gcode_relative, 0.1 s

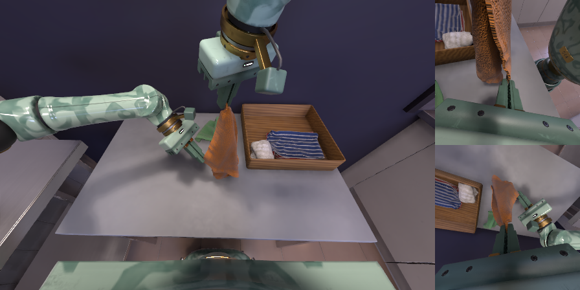R 417 -14 1152, 25 16 -95, -51 86 1, 3. L 400 51 954, -31 -59 -75, -88 48 0, 3. Base. Head 0 52. Camera 152 0 1339, 62 0 -79, 0 -100 0

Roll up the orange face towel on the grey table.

T1 G91 G1 X2.3 Y-2.5 Z1.7 A0.8 B0.7 C-4.1 S0.9
T2 G91 G1 X2.5 Y4.6 Z5.3 A0.8 B-0.7 C1.1 S0.0
